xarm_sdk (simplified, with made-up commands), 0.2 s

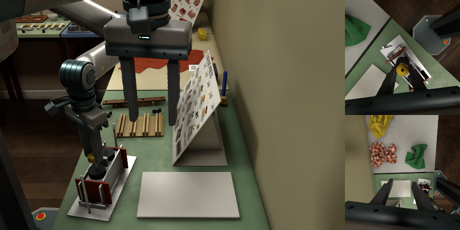R 627 -398 448, 0 0 -100, -99 13 0, 60. L 413 -173 157, 0 1 -100, -79 61 0, 37. Base. Camera 694 -874 758, -6 84 -54, 100 6 -1
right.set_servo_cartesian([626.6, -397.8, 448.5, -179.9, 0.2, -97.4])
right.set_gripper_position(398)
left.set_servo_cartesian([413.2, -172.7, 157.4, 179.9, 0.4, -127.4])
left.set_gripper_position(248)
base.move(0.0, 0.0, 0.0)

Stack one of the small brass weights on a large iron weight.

right.set_servo_cartesian([626.5, -397.7, 448.6, -179.9, 0.2, -97.4])
left.set_servo_cartesian([413.3, -172.8, 140.5, 179.9, 0.4, -127.4])
left.set_gripper_position(208)
base.move(-0.1, 0.0, 0.0)
